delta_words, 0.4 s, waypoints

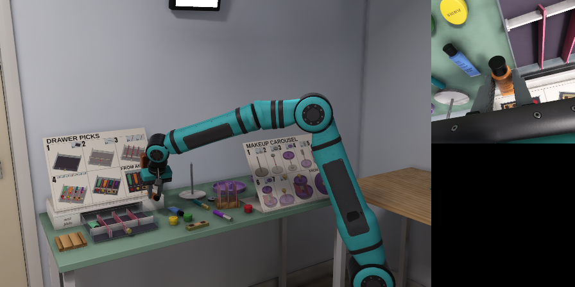R -250 512 1537, -18 90 39, -91 0 -42, 27. Base. Camera 618, 0 20 98, 100 2 0

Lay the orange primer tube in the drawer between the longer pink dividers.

R left 154 down 26 near 76 ccw 4 close 3 B500500500
